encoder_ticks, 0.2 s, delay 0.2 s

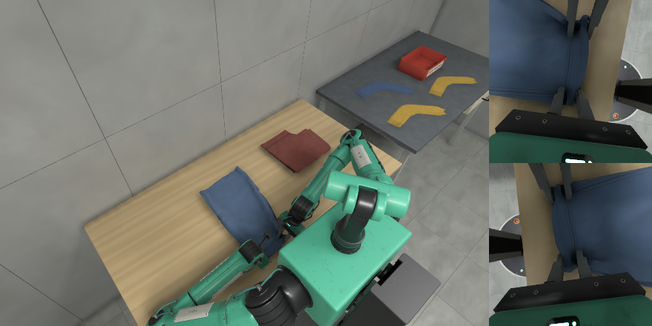R joints 72 43 -113 137 -135 56 10, 326 -76 18, 7 38 -92, 99 5 10, 24. L joints 42 41 -83 137 -140 75 3, 318 52 18, 11 -38 -92, -99 -5 -10, 25. Torso joints 645. Base. Camera -88 454 1287, 51 -41 -76, -63 -78 -1
2868,2539,765,3603,514,2685,2162,24,2525,2520,1103,3611,454,2902,2078,25,645,0,0,2048

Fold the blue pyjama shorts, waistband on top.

2867,2537,764,3600,520,2685,2161,17,2524,2517,1102,3607,459,2906,2078,18,645,0,0,2048
